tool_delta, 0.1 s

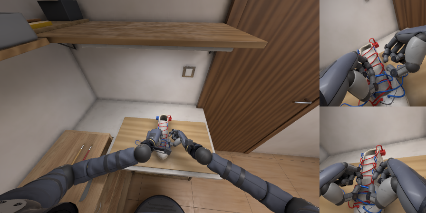R 49 586 323, -81 56 17, 18 -4 98, 5, tips 17 32 107, 18 62 108, 7 43 74, -10 40 66, -21 39 60. L 8 599 326, 28 93 25, -10 28 -95, 0, tips 18 -38 106, 20 -52 108, 7 -44 67, -10 -41 59, -22 -41 54. Base. Camera 1561, 0 70 71, 100 0 0

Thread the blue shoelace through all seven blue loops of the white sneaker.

R516505496495484492499t500501500i500499500m500500500r500501499l500500500 L492496490496505496500t500498498i500503498m500501500r500500500l501500500 B500500500
